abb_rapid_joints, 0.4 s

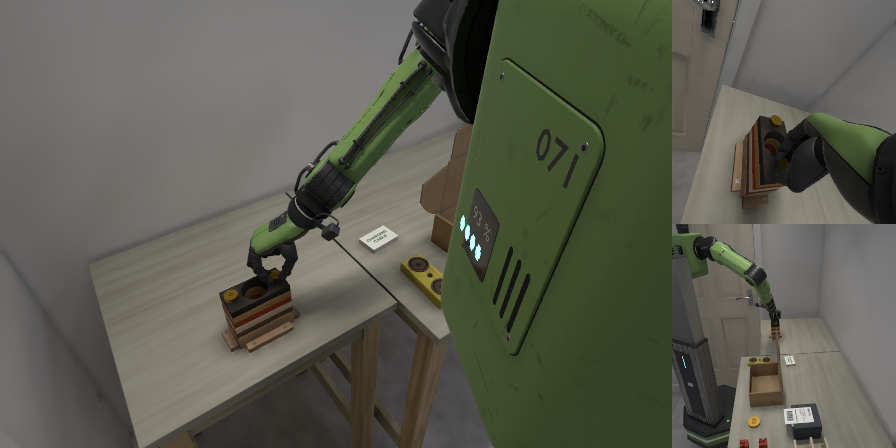R joints -51 68 106 -17 70, 291 -427 123, 3 0 -100, 100 -3 3, 8, tips 17 37 123, 24 58 124, 5 63 124, -10 41 61. Torso joints 930. Base. Camera 212 136 686, -5 -78 -62, -100 8 -2
MoveAbsJ [-51.1,68.4,106.2,-17.5,69.7], vmax, fine, tool0;
g_MoveTo 8.2;
Set_thumb [16.7,37.1,122.8];
Set_index [23.5,58.0,123.8];
Set_middle [5.4,62.6,124.3];
Set_ring [-10.2,40.7,60.7];
Set_torso [930.4];
Set_base [0.0,0.0,0.0];

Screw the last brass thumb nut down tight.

MoveAbsJ [-47.1,62.2,110.5,-33.7,77.1], vmax, fine, tool0;
g_MoveTo 0.0;
Set_thumb [15.9,52.9,117.3];
Set_index [22.0,54.4,122.9];
Set_middle [5.4,52.5,120.3];
Set_ring [-10.2,42.0,57.0];
